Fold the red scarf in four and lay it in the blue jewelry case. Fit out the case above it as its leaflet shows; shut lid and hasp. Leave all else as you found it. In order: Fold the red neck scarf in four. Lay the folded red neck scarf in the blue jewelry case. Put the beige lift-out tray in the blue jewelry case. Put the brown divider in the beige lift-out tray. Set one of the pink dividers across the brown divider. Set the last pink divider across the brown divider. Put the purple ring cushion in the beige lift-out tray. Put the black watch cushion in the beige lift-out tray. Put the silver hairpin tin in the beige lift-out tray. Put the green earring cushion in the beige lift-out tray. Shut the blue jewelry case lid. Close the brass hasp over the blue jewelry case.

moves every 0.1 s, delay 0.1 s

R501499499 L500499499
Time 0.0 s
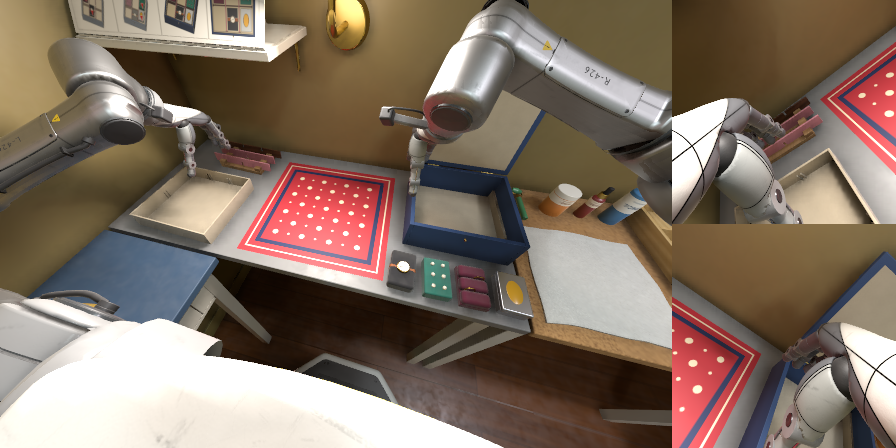C551 R541579352500600500527500596104t509490633i525612635m507613635r489613631e616545301 L421583370500600500473500404104t509510633i525388635m507387635r489387631e354561285

B497499504
B490495514
L501498497 B481489528
B472484541
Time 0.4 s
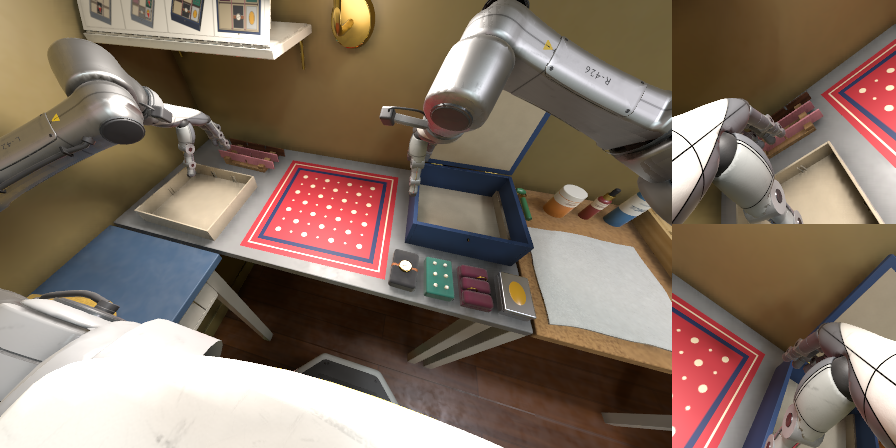C551 R541579351500600499528501596104t509490633i525612635m507613635r489613631e617545300 L421583369500600499473499404104t509510633i525388635m507387635r489387631e354560287

B464479553
B457475563
B452472571
B448469576
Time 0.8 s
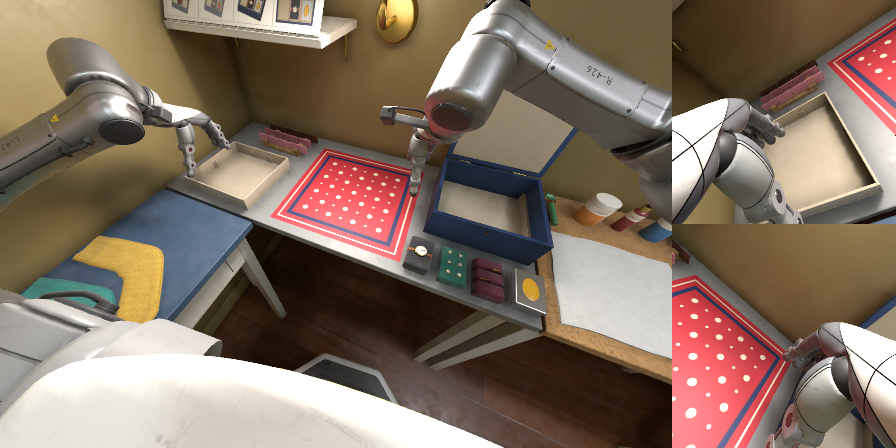C551 R542579351500600500527500596104t509490633i525612635m507613635r489613631e618545300 L421583369500600500473500404104t509510633i525388635m507387635r489387631e355560291

B447468578
B448469577
B451471574
B455473568
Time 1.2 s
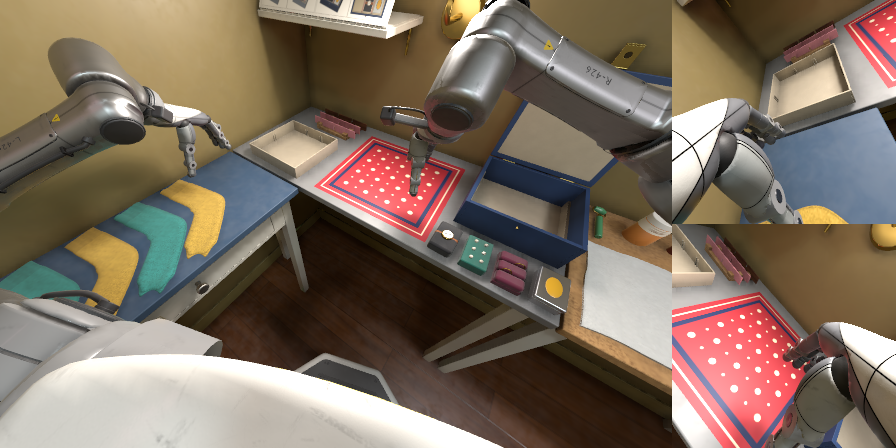C551 R542579352500600500528500596104t509490633i525612635m507613635r489613631e618545301 L421582370500600500473500404104t509510633i525388635m507387635r489387631e356561293

B461477558
B468482546
B476488534
R500500500 B486493520
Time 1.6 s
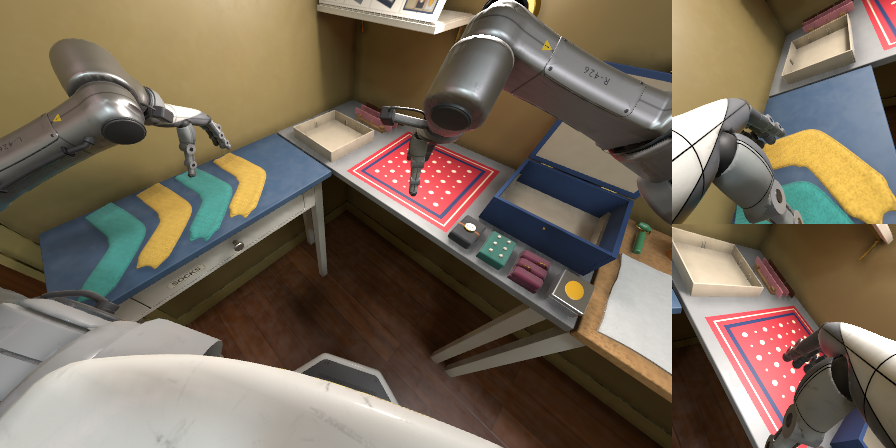C551 R542579352500600500528500596104t509490633i525612635m507613635r489613631e617545302 L421582370500600500473500404104t509510633i525388635m507387635r489387631e355561290

hold
hold
hold
hold
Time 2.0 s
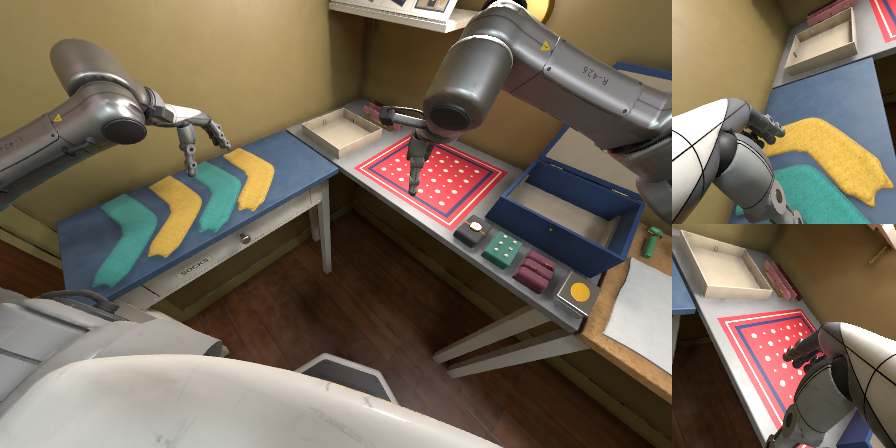C551 R541579352500600499528500596104t509490633i525612635m507613635r489613631e616545301 L421583370500600500473500404104t509510633i525388635m507387635r489387631e354561285

hold
R501498498 L500497498
R501494500e499495500 L501493499e501494502
R501487500e499488501 L501486499e501487502
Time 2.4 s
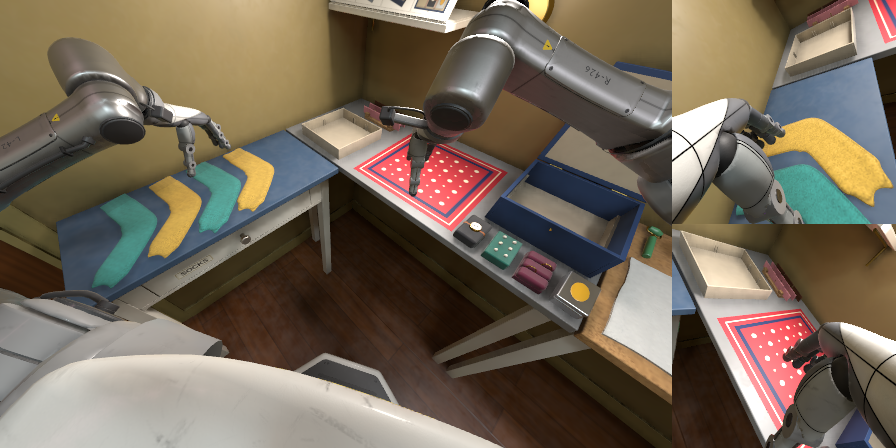C551 R542579352500600500528500596104t509490633i525612635m507613635r489613631e616545302 L421582370500600500473500404104t509510633i525388635m507387635r489387631e354561286

R500479498e499480501 L501479499e500479501
R500474497e499477501 L500474498e500476501
R501471498e499474501 L500470498e500473502
R501475499e499478501 L500474499e500476502
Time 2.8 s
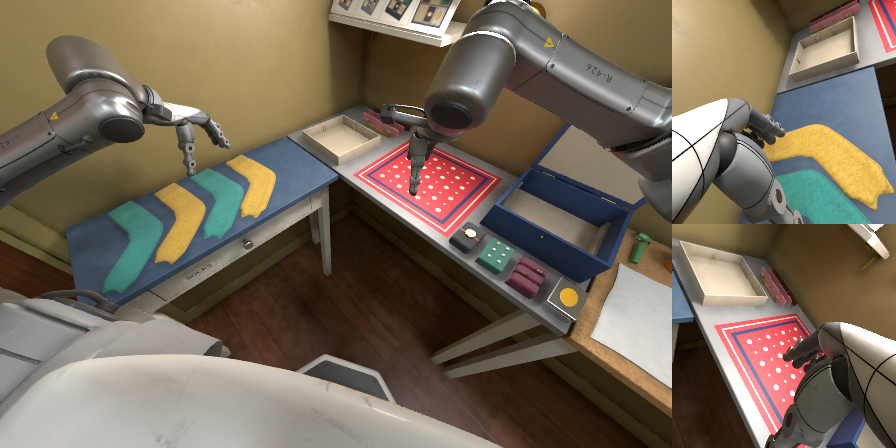C551 R541578352500600500528500596104t509490633i525612635m507613635r489613631e616545301 L421581370500600500473500404104t509510633i525388635m507387635r489387631e354561286

R501482499e499483501 L501482499e501482502
R500480499e499482501 L501481499e501481501
R500476499e499478501 L500476499e500477501
R500478498e499479500 L500477498e501477501
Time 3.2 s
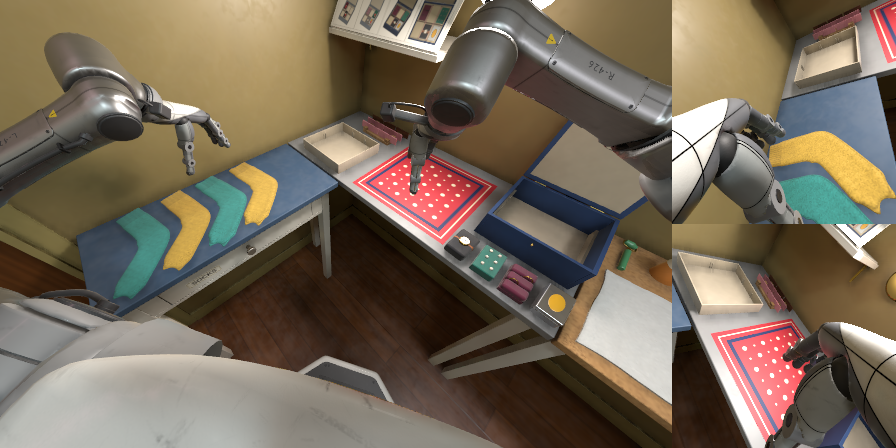C551 R541577352500600500528500596104t509490633i525612635m507613635r489613631e616545301 L421581370500600500473500404104t509510633i525388635m507387635r489387631e354561286

R501479498e500480500 L501478498e500479501
R501480499e500481500 L501479499e501480501
R501478499e499480501 L500477499e501478501
R501477499e499479501 L500477498e500477500
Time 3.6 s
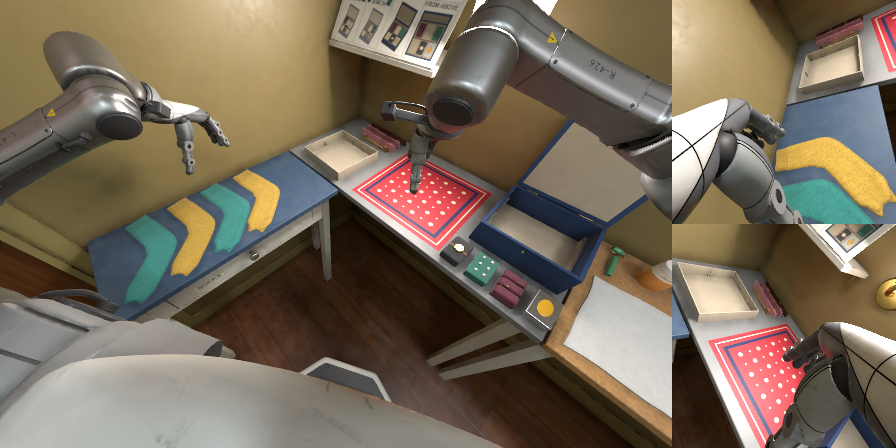C551 R541578352500600500528500596104t509490633i525612635m507613635r489613631e616545301 L421581370500600500473500404104t509510633i525388635m507387635r489387631e354561286

R501480499e500480500 L501480498e500479500
R501487498e500486500 L501487498e501485501
L501494499
hold
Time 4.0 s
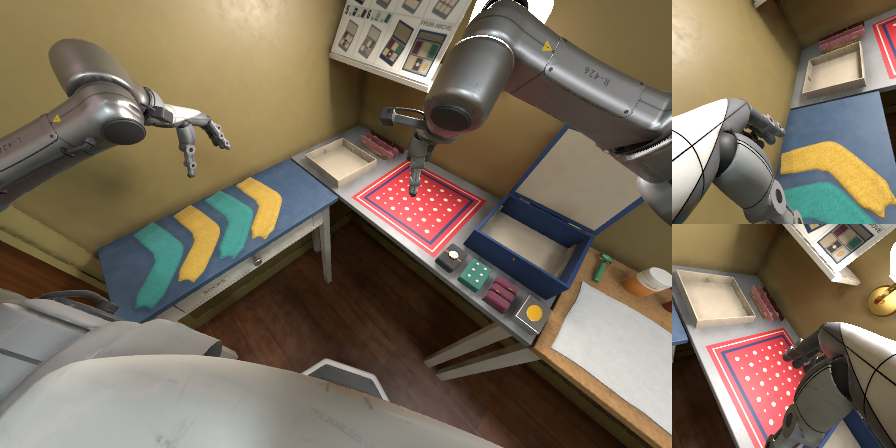C551 R541579352500600500527500596104t509490633i525612635m507613635r489613631e616545301 L421583370500600500473500404104t509510633i525388635m507387635r489387631e354561286

hold
R500498499
hold
hold
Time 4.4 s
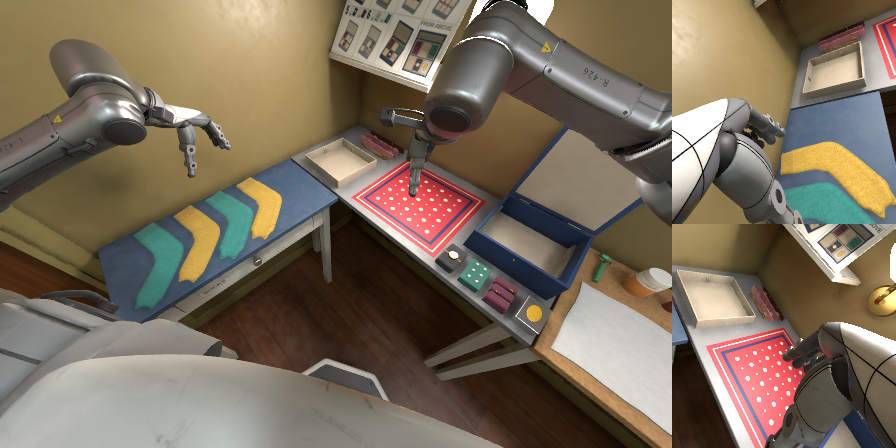C551 R541579352500600500527500596104t509490633i525612635m507613635r489613631e616545301 L421583370500600500473500404104t509510633i525388635m507387635r489387631e354561285

Li498500500m499509500r500503500
Li496500500m499532493r499527500
Li493500500m499556471r499558481
Li494500500m501551453r500562454
Li496500500m502530455r501538446
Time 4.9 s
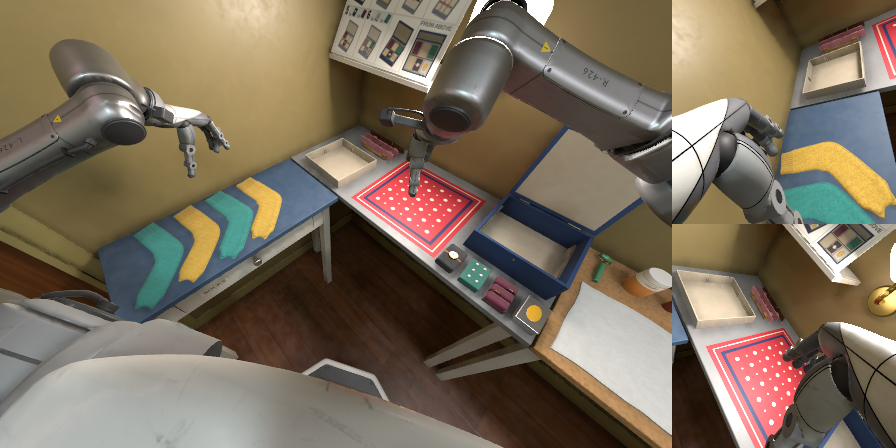C551 R541579352500600500527500596104t509490633i525612635m507613635r489613631e616545301 L421583370500600500473500404089t509510633i521388635m505423626r487418629e354561285

Lr502513464
Li499500500m500503490
R501499499 Lm500501497r501500493
hold
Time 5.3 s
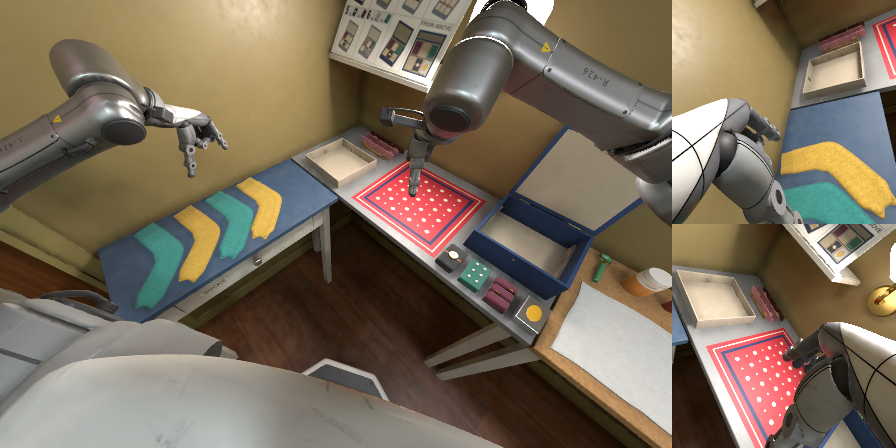C551 R541579352500600500527500596104t509490633i525612635m507613635r489613631e616545301 L421583370500600500473500404073t509510633i517389635m507453582r489457576e354561285

Ri498500500m499491500r500498500
Ri496500500m498468493r499474500
Ri493500500m499444471r499442481
Ri494500499m501449453r500437454
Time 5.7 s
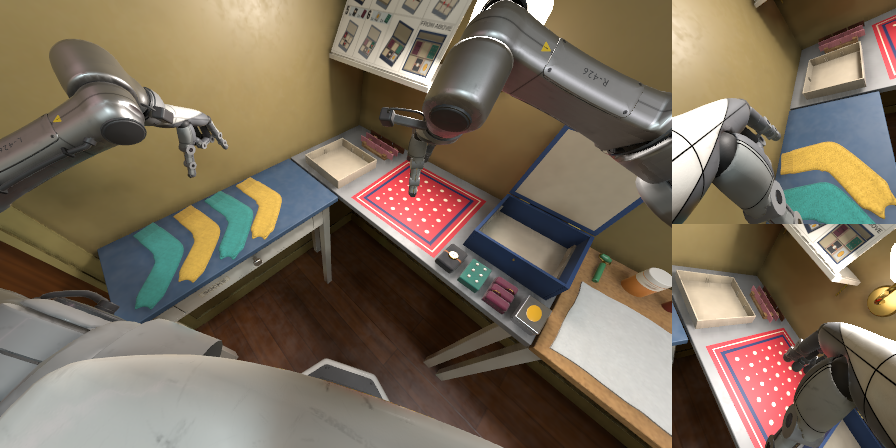C551 R541579352500600500528500596100t509490633i523612635m505600634r488606632e616545301 L421583370500600500473500404073t509510633i516388634m507453580r490456571e354561285

Rm502470455r501462446
Ri498502499r502487464
Rm500497490
Rm500499497r501499493
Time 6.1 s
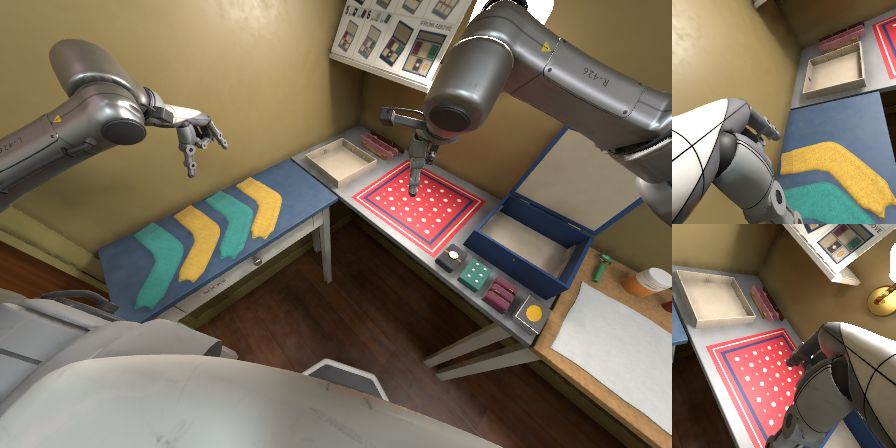C551 R541579352500600500528500596072t509490633i517608636m506548583r489544578e616545301 L421583370500600500473500404073t509510633i516388634m507453580r490456571e354561285

Ri500503499
L501500500501499499500
L502504505502497498500
L504511512503495496500
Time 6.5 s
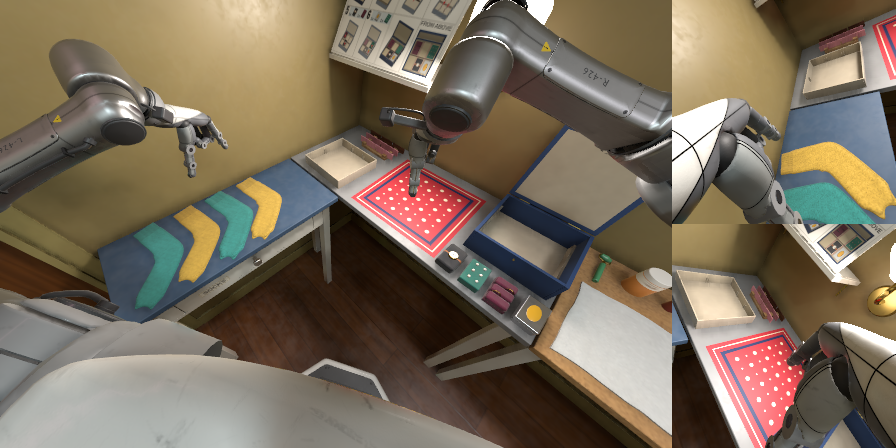C551 R541579352500600500528500596072t509490633i516610635m506547580r490543572e616545301 L421583370501600500473500404073t509510633i516388634m507453580r490456571e354561285

L507517519504493494500
L512522524505492493500
L519527528507491491500
L528532530509491490500e518539518
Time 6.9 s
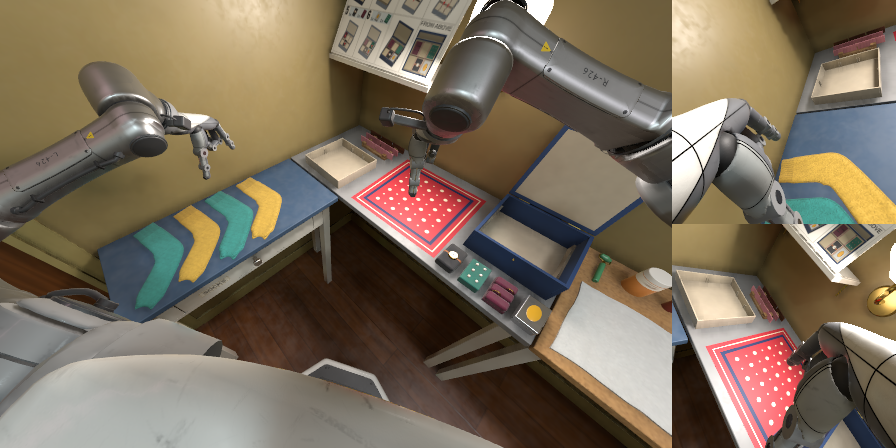C551 R541579352500600500528500596072t509490633i516610635m506547580r490543571e616545301 L424590378508600505482506402073t509510633i516388634m507453580r490456571e356568289

L539536529510492489500e522541520
L552537527511495489500e528543523
L564537523512498489500e534544525
L573535517514500491500e538541526
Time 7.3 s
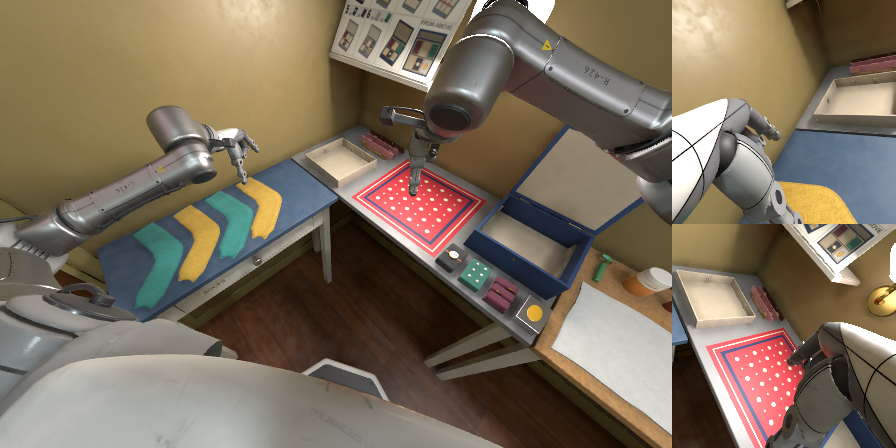C551 R541579352500600500528500596072t509490633i516610635m506547580r490543571e616545301 L439604391521596518495520402074t509510633i516388634m507453580r490456571e365584297

L577533511515502493500e539535526
L575530506516504497500e538529525
L569529501516506500500e536521524
L562527497517508503500e532515522
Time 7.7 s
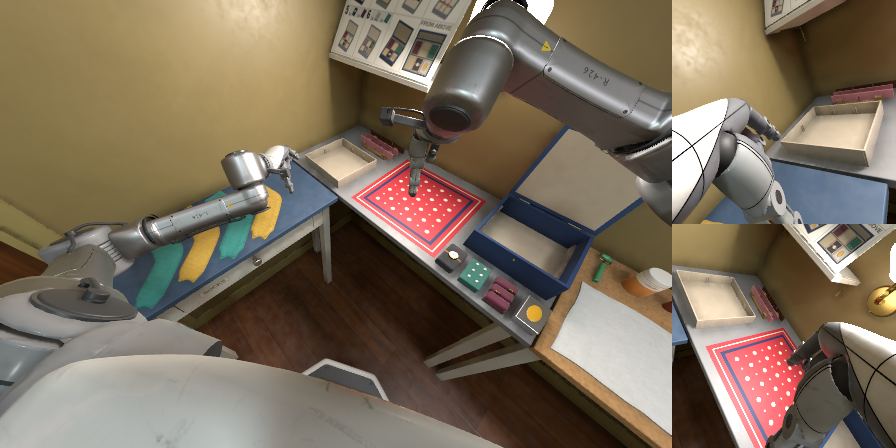C551 R541579352500600500528500596072t509490633i516610635m506547580r490543571e616545301 L469618398529589535495538408074t509510633i516388634m507453580r490456571e380598308

L556526492517509504500e529510520
L551525488516510505500e526506518
L546523484514511505500e523504516
L540520482512512505500e520502514
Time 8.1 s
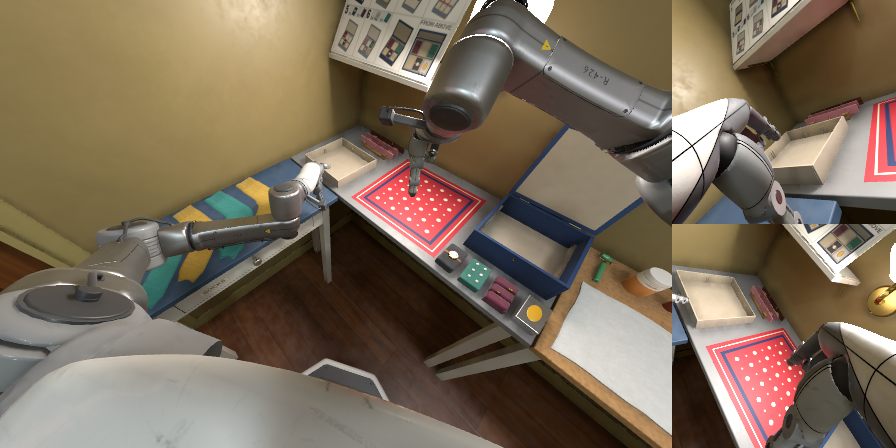C551 R541579351500600500528500596072t509490633i516610635m506547580r490543571e616545301 L492628396529581552482558420074t509510633i516388634m507453580r490456571e392602316

L533517482510511504500e516501511
L525513485508509503500e513500509
L516509489505506502500e509500507
L509505493502504501500
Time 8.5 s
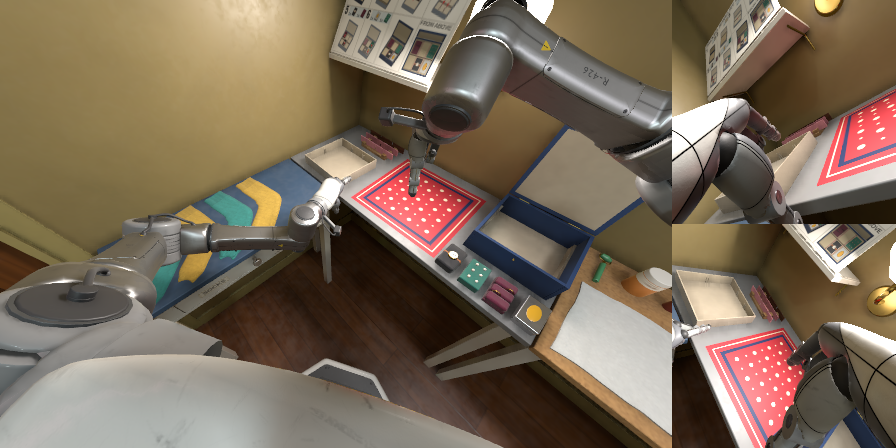C551 R541579351500600500528500596072t509490633i516610635m506547580r490543571e616545301 L506636390532574559468567433074t509510633i516388634m507453580r490456571e398603320

hold
hold
hold
hold
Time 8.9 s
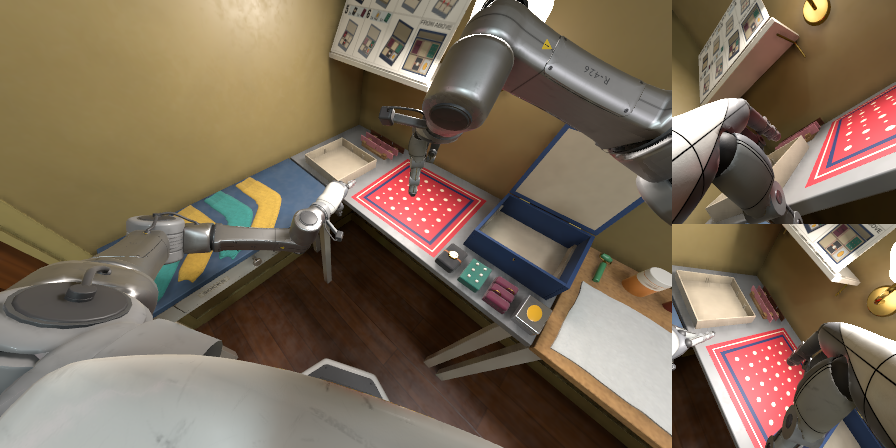C551 R541579351500600500528500596072t509490633i516610635m506547580r490543571e616545301 L509637389533573560465568436074t509510633i516388634m507453580r490456571e399603321

hold
L500498498
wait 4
R500502499499500501500
R499508500498501504500
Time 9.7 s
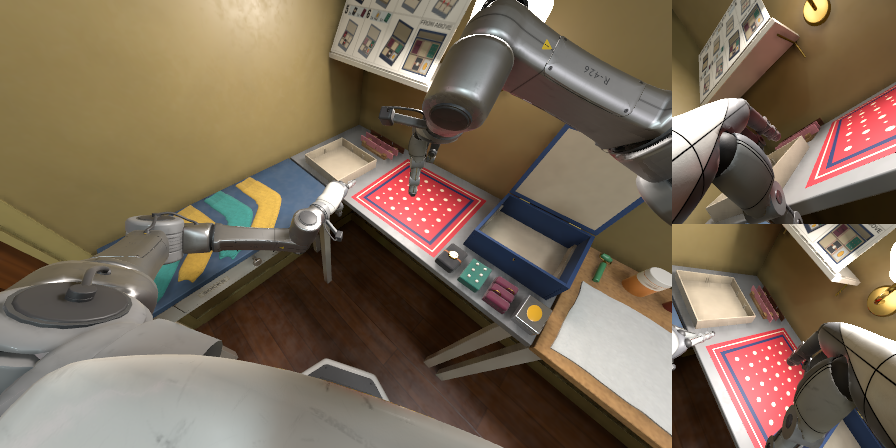C551 R541579352500600500528500596072t509490633i516610635m506547580r490543571e616545301 L509637389533573559465568436074t509510633i516388634m507453580r490456571e399602321

R497515501497503508500e504511497
R494521502496504512500e504515496
R488523502495504516500e506518495
R480524501495505520500e503521496
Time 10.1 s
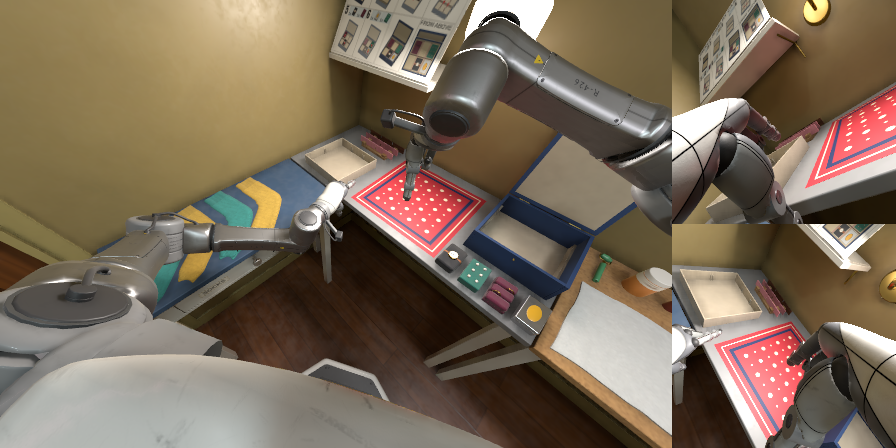C551 R539584352490599496530507595072t509490633i516610635m506547580r490543571e617548300 L509637389533573559465568436074t509510633i516388634m507453580r490456571e399602321

R471521500496506524500e502523496
R464519498496508528500e501526496
R458516498494509533500e501528495
R455512497492511537500e500530494
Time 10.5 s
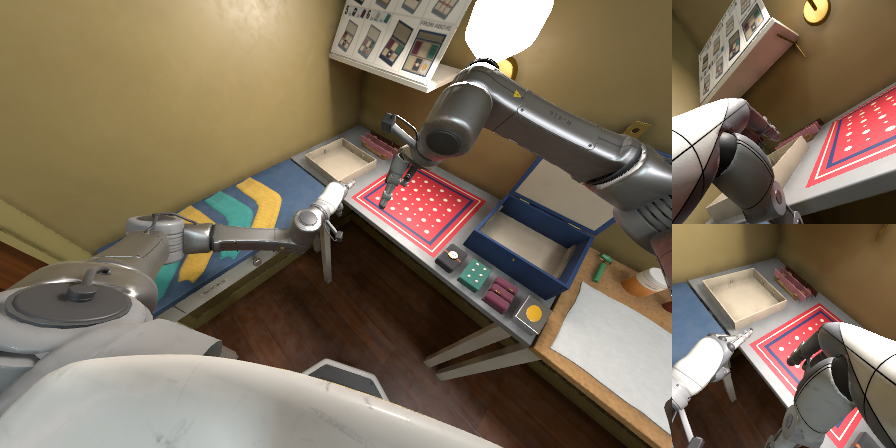C551 R527594353459591491533524591072t509490633i516610635m506547580r490543571e618558299 L509637389533573559465568436074t509510633i516388634m507453580r490456571e399603321

R454507496489513540500e499533493
R455501496486516543500e499536491
R458496498483518546500e499538489
R464491501480520548500e497541487
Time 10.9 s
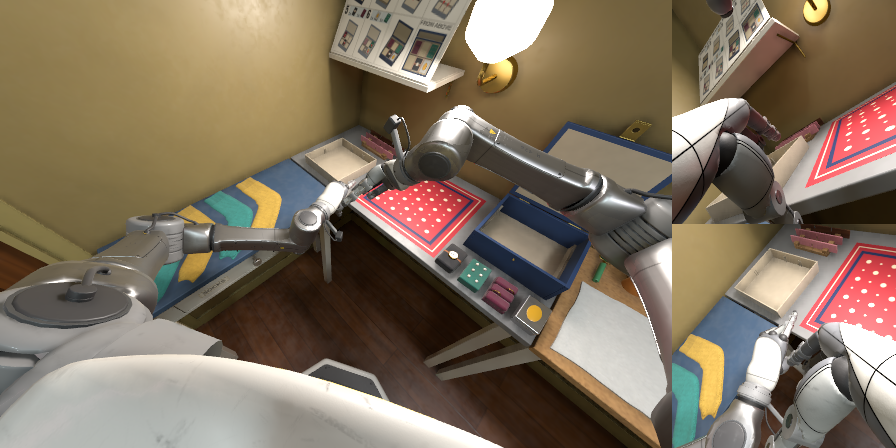C551 R506596352416554491527555579072t509490633i516610635m506547580r490543571e617570297 L509637389533573559465568436074t509510633i516388634m507453580r490456571e399603321

R471487505476521551500e496542485
R482484509473522553500e495542483
R491482512471523555500e494542482
R499478513469521557500e491541482
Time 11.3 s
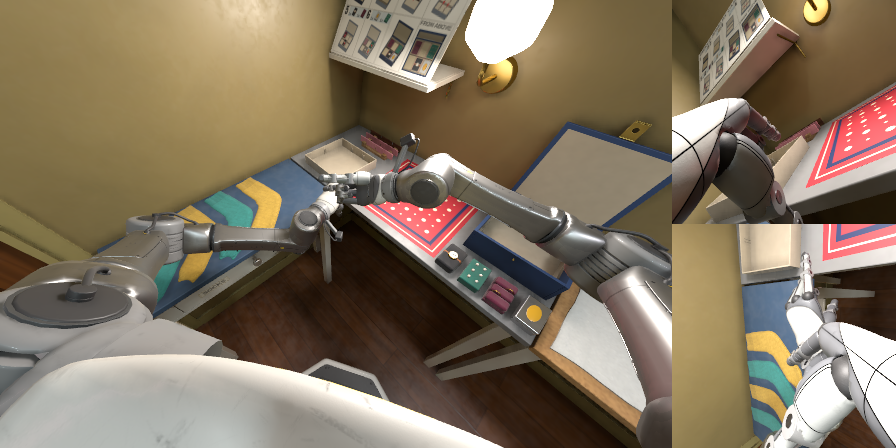C551 R493589355401488512496586550072t509490633i516610635m506547580r490543571e616585292 L509637389533573559465568436074t509510633i516388634m507453580r490456571e399603321

R506474512468519559500e487539483
R515475513468517561500e484539483
R524481512469516563500e483539482
R533491511469514564500e482536482
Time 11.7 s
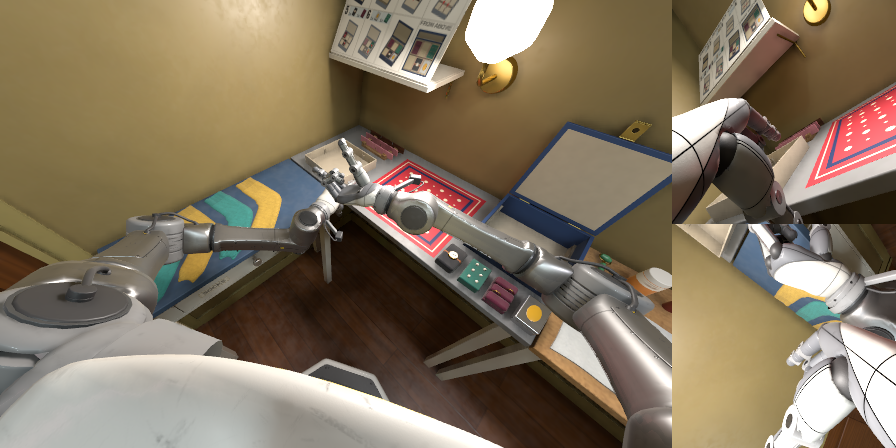C551 R497577363444437554436574520072t509490633i516610635m506547580r490543571e611600285 L509637389533573559465568436074t509510633i516388634m507453580r490456571e399603321

R540502510471514564500e482533482
R545512507474513564500e481532481
R548522503478514563500e480531480
R548530498481515561500e479529480
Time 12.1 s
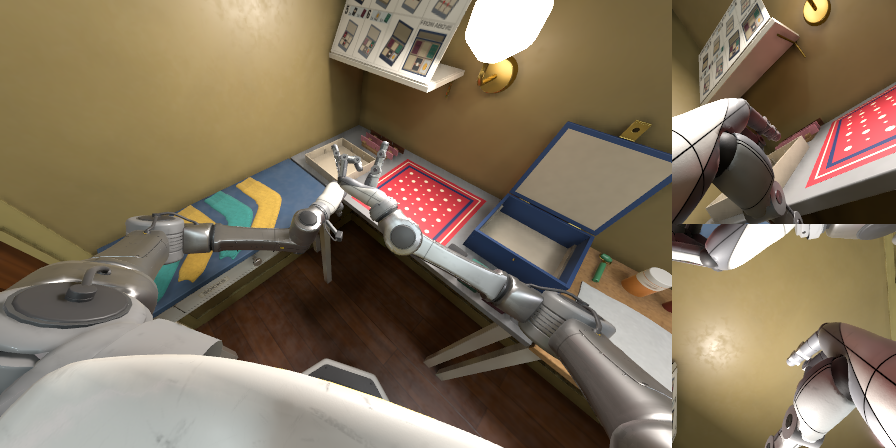C551 R515578370514449585402504518072t509490633i516610635m506547580r490543571e605613278 L509637389533573559465568436074t509510633i516388634m507453580r490456571e399603321

R546538493485516559500e479527480
R543543487488517556500e479525480
R539546481491519552500e479523481
R536547476493521548500e479521482
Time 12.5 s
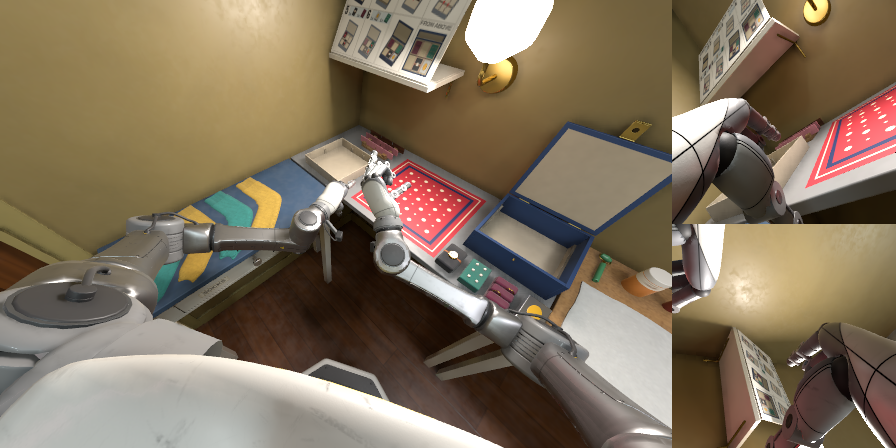C551 R536595368554501584434438543072t509490633i516610635m506547580r490543571e598624269 L509637389533573559465568436074t509510633i516388634m507453580r490456571e399603321

R531546473496522544500e479519482
R526543470498522539500e480516483
R521539469499522533500e481514485
R518536468499521528500e483512487
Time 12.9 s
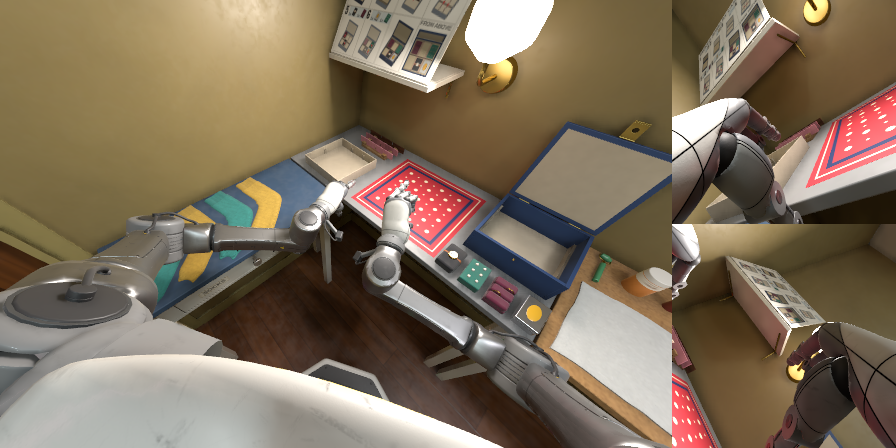C551 R549616358560544566496419558072t509490633i517610635m506547580r490543571e591632261 L509637389533573559465568436074t509510633i516388634m507453580r490456571e399603321

R514531469500520524500e485511489
R511527471500519520500e486509491
R508521474500516515500e487507493
R506516478500514512500e490505494
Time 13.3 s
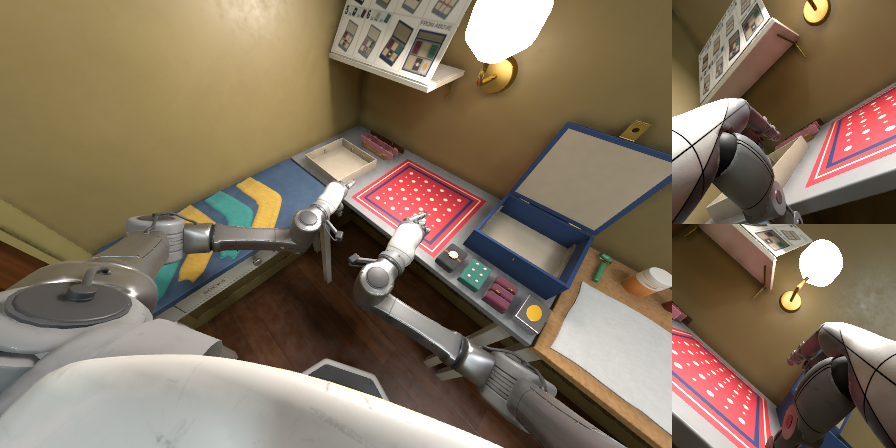C551 R556630345556566550539425553072t509490633i517610635m506547580r490543571e586636255 L509637389533573559465568436074t509510633i516388634m507453580r490456571e399603321

R504512482500511509500e492504496
R503508487500508506500e494502498
R501504493
R501501497500502501500
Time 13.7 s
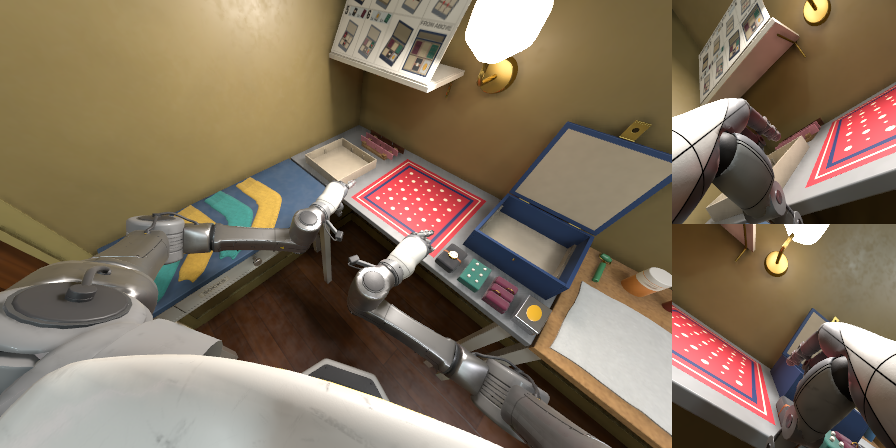C551 R557637337554573542557431546072t509490633i517610635m506547580r490543571e583638253 L509637389533573559465568436074t509510633i516388634m507453580r490456571e399603321

hold
hold
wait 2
R500498499
hold
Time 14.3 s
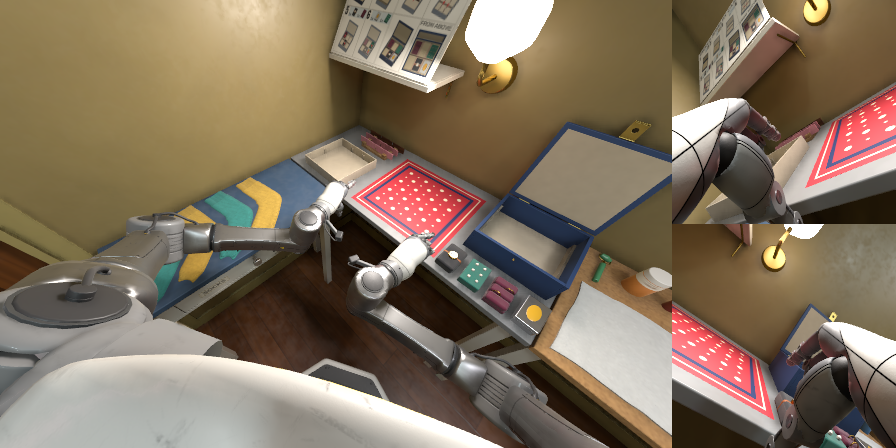C551 R557637337554573541558432545072t509490633i517610635m506547580r490543571e582638253 L509637389533573559465568436074t509510633i516388634m507453580r490456571e399603321

R501498498
hold
hold
hold
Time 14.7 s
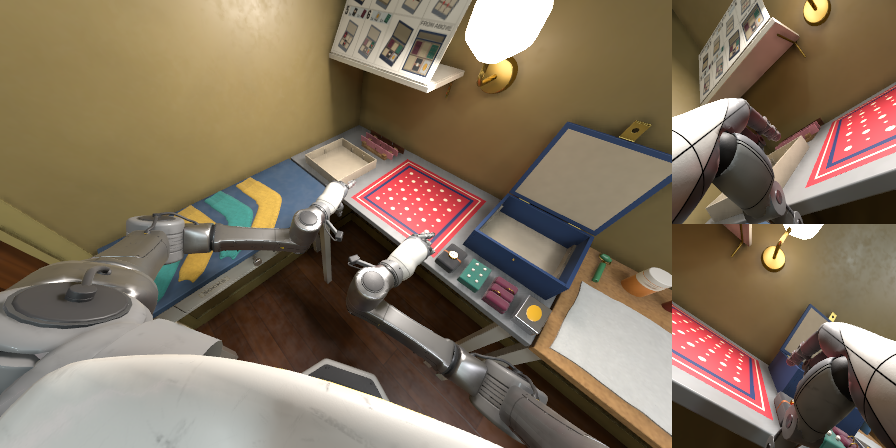C551 R557637336554573541558432545072t509490633i517610635m506547580r490543571e582638253 L509637389533573559465568436074t509510633i516388634m507453580r490456571e399603321

R502505501t501504501i500498501 L502504500t501496501i500502501
R504512503t501508501i500495501e496504491 L505511502501500501500t501492501i500506501
R507520505t502510500i500492500e491509482 L508519505t502490501i500509501
R510525507t502510500i500490500e488510478 L510524507t502490500i500510500
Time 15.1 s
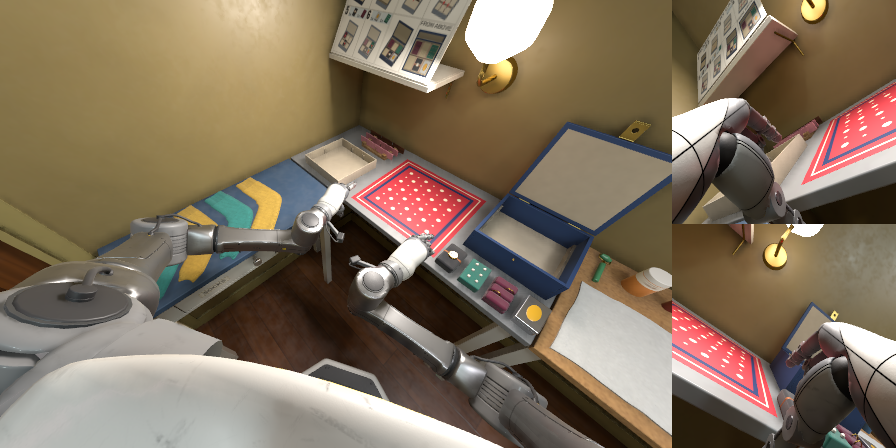C551 R558640338554573541558432545064t510496634i517606636m506547580r490543571e582639251 L510640390533573560465568436065t510504634i516393635m507453580r490456571e401604321

R513525509t502510500i500490500e495506485 L512524509t502491500i500510500
R514521510501499500500t500505500i500496500 L514520510t500501500i500501500
R513514510t501518500i501484500m500500497r500501498 L513513511t500490500i500512500m500500498r500500499
R512507510t500501500i499500500m501500500r500501500 L512507509t500500499i500501500m500499500r499500500
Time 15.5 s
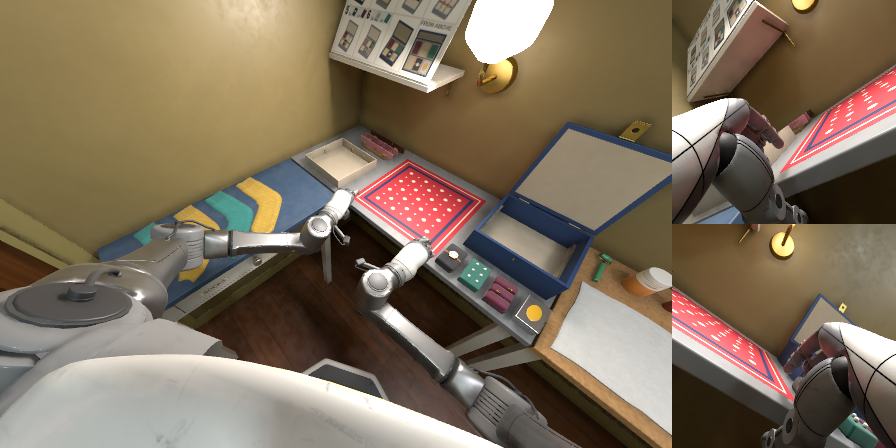C551 R563650342554573541558432545049t511506634i517596636m506547580r490543571e580641245 L515650394533573560465568436054t511497634i516401636m507453580r490456571e408609321

R509502507t500503500i500498500 L509502507t500498500i500503500m500500501
R506501504t499494500i499505500m500500502r500500501 L506500504t500499500i500501500m500500501
R503500501 Lt500498500i500501500
Lr501500500
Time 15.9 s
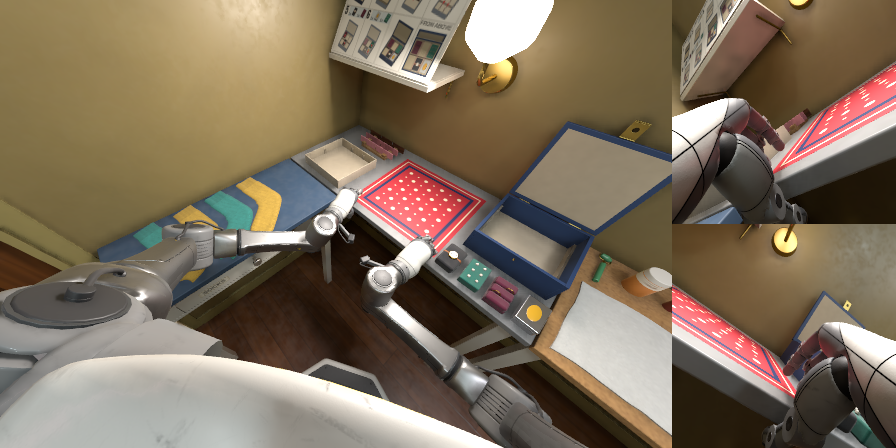C551 R566651345554573542558432545044t512510634i516592636m507547580r490544571e581641246 L518651397533573560465568436046t511493634i516407636m507453581r489456571e412611322

Ri500501499
hold
R500500499 L500500499
R499506498 L500505500e503500501
R499511498 L500511500e504502500
R499513498 L500512499
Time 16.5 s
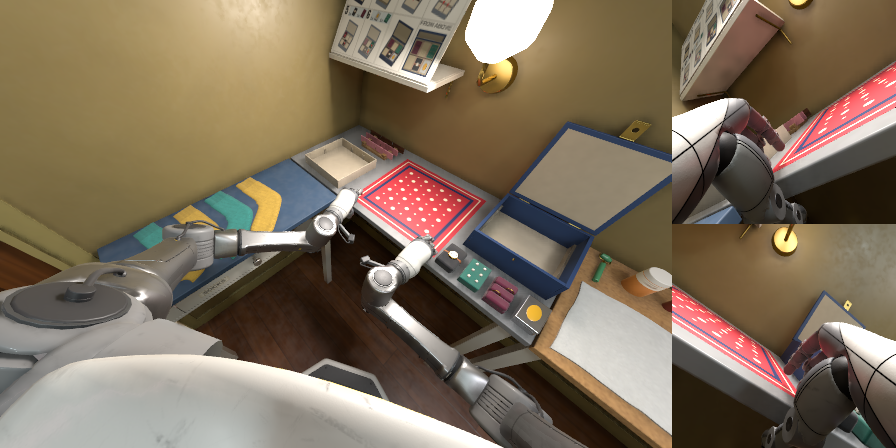C551 R566652345554573542558432545046t512508634i516594635m507547581r490544571e581641246 L518652397533573560465568436046t512492634i516407636m507453580r490456571e413611322

R499511498 L499510498
R497507496 L498505497
R496506495 L495505495499500500500
R494505493 L493504494m500502499
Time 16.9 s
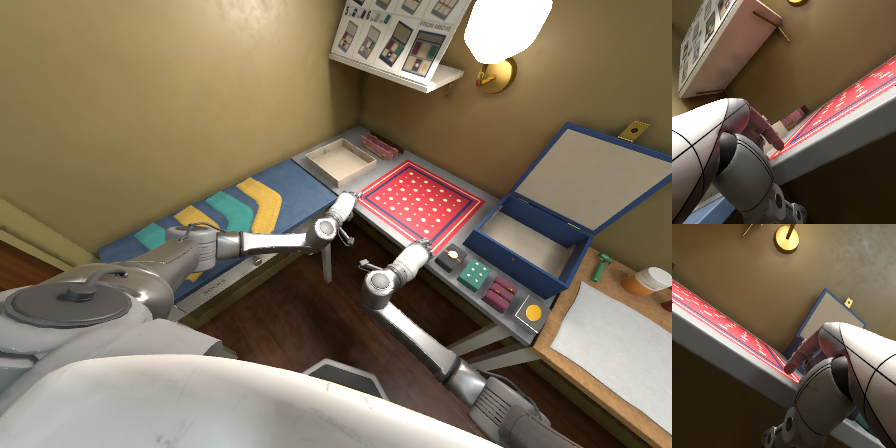C551 R566656345554573542558432545048t512508634i516596635m506550582r490544571e580641246 L518655397533573560465569436047t512492634i516405636m507451581r490456571e414612322

R491505491i500497501m500497499 L492504492
R490505490i500496501 L492502493i500506500
R491504490i501494501m500496498 L491501492i500508500
R491502491i501490501m500499499 L492500492i500510500
